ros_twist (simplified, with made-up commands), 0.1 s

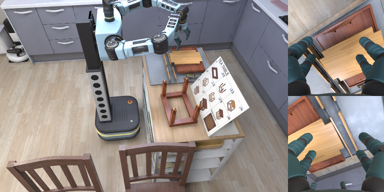R 481 -7 184, -1 1 -100, -88 47 1, 79, tips 19 -48 131, 19 47 131, -19 48 131, -19 -48 131. L 592 142 170, 12 12 -98, 86 -51 4, 80, tips 19 48 131, 19 -48 131, -19 -48 131, -19 48 131. Base. Camera 148 -1252 1076, 7 66 -75, 99 -10 0

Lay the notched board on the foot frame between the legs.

right_twist: {linear: {x: 0.177, y: -0.131, z: -0.143}, angular: {x: 0.02, y: 0.02, z: 0.98}}
right_gripper: {position: 0.080}
right_thumb: {thumb_x: 0.000, thumb_y: 0.000, thumb_z: 0.000}
right_index: {index_x: 0.000, index_y: 0.000, index_z: 0.000}
right_middle: {middle_x: 0.000, middle_y: 0.000, middle_z: 0.000}
right_ring: {ring_x: 0.000, ring_y: 0.000, ring_z: 0.000}
left_twist: {linear: {x: 0.019, y: 0.012, z: -0.172}, angular: {x: -0.08, y: 0.20, z: 1.06}}
left_gripper: {position: 0.080}
left_thumb: {thumb_x: 0.000, thumb_y: 0.000, thumb_z: 0.000}
left_index: {index_x: 0.000, index_y: 0.000, index_z: 0.000}
left_middle: {middle_x: 0.000, middle_y: 0.000, middle_z: 0.000}
left_ring: {ring_x: 0.000, ring_y: 0.000, ring_z: 0.000}
cmd_vel: {linear: {x: 0.000, y: 0.000}, angular: {z: 0.00}}
